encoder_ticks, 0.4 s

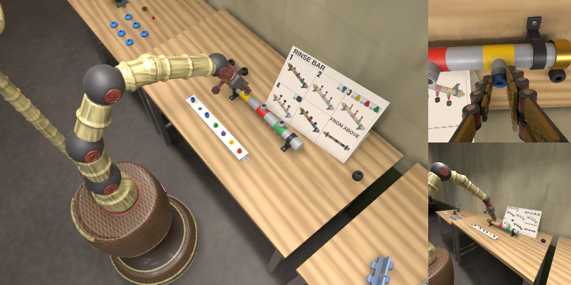R joints -1 7 21 93 1 28 0, 716 16 118, 50 1 -87, -2 100 0, 20. Torso joints 56. Base. Camera 163 -658 1208, 23 43 -87, 81 -58 -7
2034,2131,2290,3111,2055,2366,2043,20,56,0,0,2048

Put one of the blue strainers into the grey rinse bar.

2033,2132,2290,3110,2048,2366,2053,31,56,0,0,2048
